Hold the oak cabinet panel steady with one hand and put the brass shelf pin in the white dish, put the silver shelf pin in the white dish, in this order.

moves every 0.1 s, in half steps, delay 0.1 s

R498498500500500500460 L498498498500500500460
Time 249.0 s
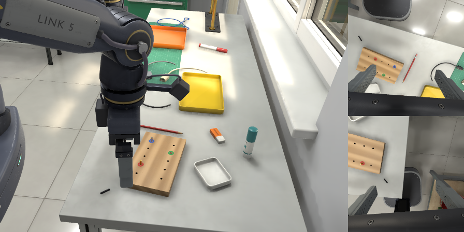C536 R489600355500600500510500401110e437506307 L471585428500600500490500599110e398502445

R497506512500498498460 L510512497496494506460
R497520532502496494460 L532532493491482515460
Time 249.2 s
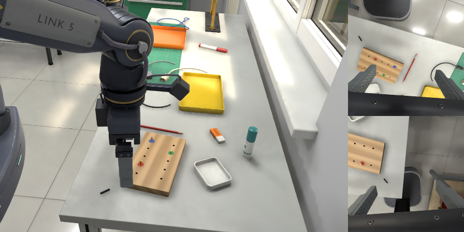C536 R489599355500600500510500401110e437506307 L471585428499600500489500599110e398502445

R496532548501496492500 L551550490488474523500
R495536561501494492500 L561560487486474525500
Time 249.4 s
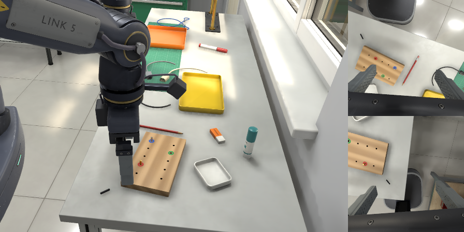C536 R489602359503600501512500401105e438507309 L475590427493600496481503598110e405503444

R493540567503494490460 L565564487486474523500
R492540569503494490460 L565564487486472521500
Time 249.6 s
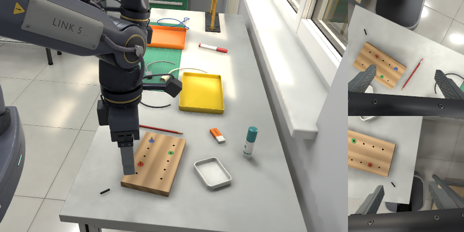C536 R489607366505600501514500401076e440508313 L482596426483598489472506596105e417506444

R491540567503494492460 L565562487486472523460
R491540567501494492468 L567562487486472523460
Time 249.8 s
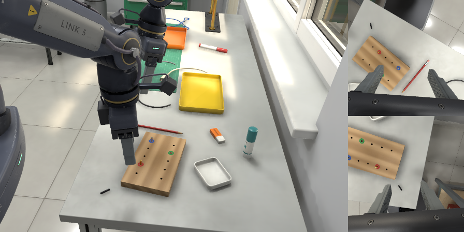C536 R488611373509600502516500401047e443509318 L489603424477596482461508592076e429512443

R495540565501496490500 L567562487486474523460
R493540565503494490500 L565560485486474521460
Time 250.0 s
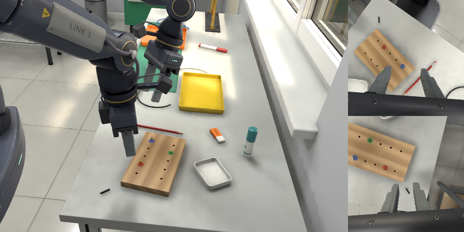C536 R487615380512599502518500402022e445511324 L496610423470592475452508587047e441520443

R495544561503494490500 L563564483486474523460
R500548550503494492500 L557566483486474523500
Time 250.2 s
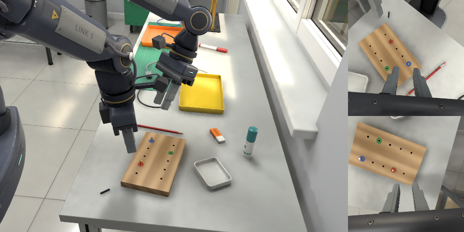C536 R487620387515599504520501402022e446513331 L504617421465588467443508582018e450530443

R505550538503494492500 L541568481486474523500
R508548523501494490500 L522566476486472521500
